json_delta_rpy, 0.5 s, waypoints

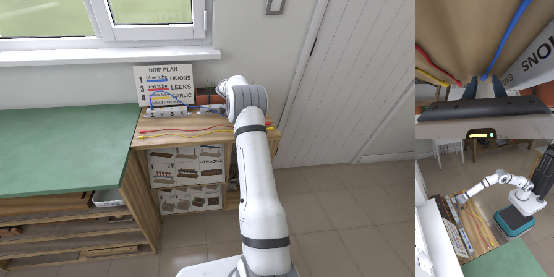R 749 -248 20, 3 -70 -71, 100 5 -1, 33. Camera 6 134 566, 73 -14 -66, -19 -98 0

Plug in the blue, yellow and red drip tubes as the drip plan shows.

{"arm": {"position": {"x": -1.0, "y": -1.3, "z": -7.0}, "rotation": {"roll": -0.3, "pitch": -0.2, "yaw": 1.8}, "grip": 0.00}}
